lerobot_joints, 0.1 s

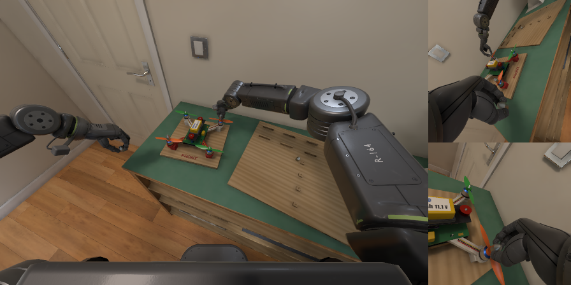R joints 94 14 -112 63 79 -42 41, 680 -33 107, 0 0 -100, 95 32 0, 9, tips 13 29 104, 20 51 105, 5 50 105, -8 36 47, -18 35 43. L joints 116 89 -118 117 106 -54 -28, 431 322 173, 0 0 -100, -64 77 0, 9, tips 13 -28 104, 20 -50 105, 6 -50 105, -8 -36 47, -18 -35 43. Torso joints 757. Base. Head 0 50. Camera 131 2 563, 64 0 -77, 0 -100 0
{"right_j1.pos": 93.5, "right_j2.pos": 14.2, "right_j3.pos": -112.0, "right_j4.pos": 62.8, "right_j5.pos": 78.7, "right_j6.pos": -41.6, "right_j7.pos": 40.9, "right_grip.pos": 11, "right_thumb_x.pos": 12.9, "right_thumb_y.pos": 28.7, "right_thumb_z.pos": 104.2, "right_index_x.pos": 20.4, "right_index_y.pos": 51.3, "right_index_z.pos": 105.1, "right_middle_x.pos": 4.8, "right_middle_y.pos": 49.7, "right_middle_z.pos": 105.2, "right_ring_x.pos": -8.2, "right_ring_y.pos": 35.8, "right_ring_z.pos": 47.3, "right_little_x.pos": -18.4, "right_little_y.pos": 34.9, "right_little_z.pos": 42.6, "left_j1.pos": 116.4, "left_j2.pos": 88.7, "left_j3.pos": -117.9, "left_j4.pos": 117.2, "left_j5.pos": 105.8, "left_j6.pos": -54.2, "left_j7.pos": -27.5, "left_grip.pos": 12, "left_thumb_x.pos": 13.3, "left_thumb_y.pos": -28.2, "left_thumb_z.pos": 104.3, "left_index_x.pos": 20.1, "left_index_y.pos": -49.8, "left_index_z.pos": 105.3, "left_middle_x.pos": 5.6, "left_middle_y.pos": -50.4, "left_middle_z.pos": 104.7, "left_ring_x.pos": -8.4, "left_ring_y.pos": -35.8, "left_ring_z.pos": 46.8, "left_little_x.pos": -18.1, "left_little_y.pos": -34.6, "left_little_z.pos": 42.9, "t1.pos": 756.7, "forward.pos": 0.0, "left.pos": 0.0, "turn_left.pos": 0.0, "pan.pos": 0.1, "tilt.pos": 49.9}

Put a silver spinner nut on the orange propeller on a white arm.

{"right_j1.pos": 93.1, "right_j2.pos": 14.2, "right_j3.pos": -112.2, "right_j4.pos": 62.8, "right_j5.pos": 78.1, "right_j6.pos": -41.2, "right_j7.pos": 41.3, "right_grip.pos": 0, "right_thumb_x.pos": 13.0, "right_thumb_y.pos": 35.5, "right_thumb_z.pos": 102.2, "right_index_x.pos": 19.6, "right_index_y.pos": 47.5, "right_index_z.pos": 104.0, "right_middle_x.pos": 4.8, "right_middle_y.pos": 45.9, "right_middle_z.pos": 103.2, "right_ring_x.pos": -8.2, "right_ring_y.pos": 35.9, "right_ring_z.pos": 47.2, "right_little_x.pos": -18.2, "right_little_y.pos": 34.9, "right_little_z.pos": 42.6, "left_j1.pos": 116.4, "left_j2.pos": 88.7, "left_j3.pos": -117.9, "left_j4.pos": 117.3, "left_j5.pos": 105.8, "left_j6.pos": -54.2, "left_j7.pos": -27.5, "left_grip.pos": 0, "left_thumb_x.pos": 14.3, "left_thumb_y.pos": -36.2, "left_thumb_z.pos": 102.1, "left_index_x.pos": 19.2, "left_index_y.pos": -46.0, "left_index_z.pos": 104.1, "left_middle_x.pos": 5.5, "left_middle_y.pos": -46.2, "left_middle_z.pos": 102.9, "left_ring_x.pos": -8.9, "left_ring_y.pos": -35.3, "left_ring_z.pos": 47.2, "left_little_x.pos": -17.8, "left_little_y.pos": -34.6, "left_little_z.pos": 43.0, "t1.pos": 756.8, "forward.pos": 0.0, "left.pos": 0.2, "turn_left.pos": 0.0, "pan.pos": 0.1, "tilt.pos": 49.9}
